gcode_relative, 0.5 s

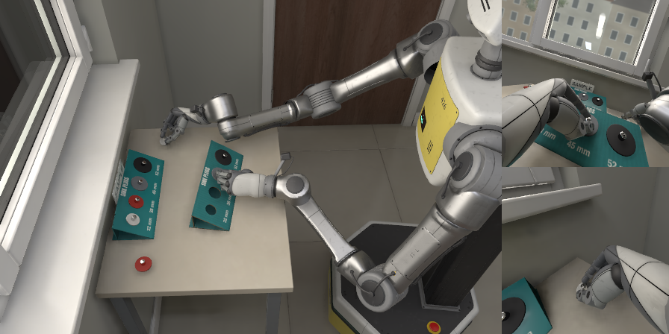R 886 -118 826, 57 45 -68, 62 -78 0, 7, tips 16 34 134, 17 67 135, 7 47 80, -11 43 71. L 677 42 853, 68 -58 -44, -73 -56 -39, 1, tips 16 -37 134, 18 -60 136, 7 -49 68, -11 -47 60. Base. Camera 500 881 1838, 7 -66 -75, -100 -10 -1

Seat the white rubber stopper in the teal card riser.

T1 G91 G1 X0.0 Y0.0 Z0.0 A0.0 B0.0 C0.0 S6.7
T2 G91 G1 X-0.6 Y-0.3 Z-2.4 A0.0 B-1.0 C0.1 S0.2
T2 M100 (thumb) 0.2 -4.1 -1.2
T2 M100 (index) -0.2 4.7 -2.0
